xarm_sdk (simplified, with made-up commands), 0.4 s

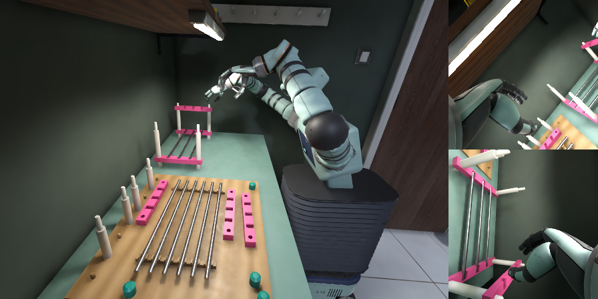R 642 -229 266, 41 -45 -80, 84 54 12, 37, tips 13 15 104, 18 64 105, 3 64 105. L 537 171 385, 41 -8 -91, -89 16 -42, 43, tips 9 -11 104, 18 -67 106, 4 -67 105. Base. Camera 519 915 512, 3 -90 -42, -100 -5 4
right.set_servo_cartesian([641.7, -229.3, 265.6, 171.2, 36.4, 117.4])
right.set_gripper_position(390)
right.move_thumb(12.7, 14.7, 104.1)
right.move_index(17.6, 64.2, 105.3)
right.move_middle(3.4, 64.3, 105.2)
left.set_servo_cartesian([537.1, 170.8, 385.5, -155.1, -0.3, -100.3])
left.set_gripper_position(457)
left.move_thumb(9.0, -10.7, 104.3)
left.move_index(17.9, -66.5, 105.7)
left.move_middle(3.5, -66.8, 105.2)
base.move(0.0, 0.0, 0.0)

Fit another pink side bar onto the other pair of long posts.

right.set_servo_cartesian([642.0, -231.2, 265.0, 171.1, 36.3, 117.4])
right.set_gripper_position(388)
right.move_thumb(12.7, 14.8, 104.1)
right.move_index(17.6, 63.6, 105.4)
right.move_middle(3.4, 63.6, 105.1)
left.set_servo_cartesian([537.4, 168.7, 385.6, -155.1, -0.1, -100.3])
left.move_thumb(8.9, -10.9, 104.3)
left.move_index(17.9, -66.0, 105.6)
left.move_middle(3.4, -66.4, 105.9)
base.move(-5.3, 38.9, 4.5)
